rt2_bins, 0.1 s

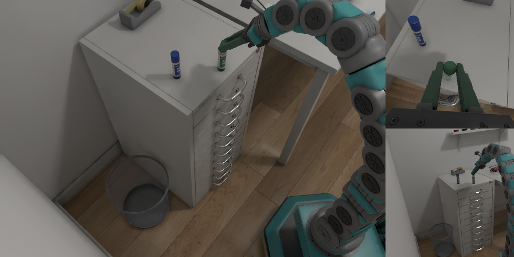R 401 -416 883, 58 -38 -72, -55 -83 0, 24. Camera 539 278 1546, -3 -54 -84, -100 8 -2

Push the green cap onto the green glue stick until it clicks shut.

0 129 127 128 128 128 128 254
